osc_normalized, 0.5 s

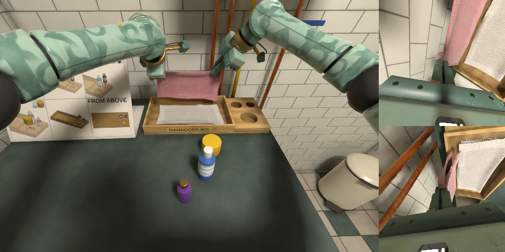R 740 -253 165, 47 39 -80, -88 21 -42, 4. L 769 -64 168, 69 -18 -70, -68 17 -71, 4. Base. Camera 226 -21 407, 70 -19 -69, -26 -97 0

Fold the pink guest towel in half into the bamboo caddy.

[-0.058, 0.015, -0.156, 0.008, 0.018, 0.006, 1.00, -0.049, 0.013, -0.160, 0.004, 0.045, -0.007, 0.88, 0.000, 0.000, 0.000]
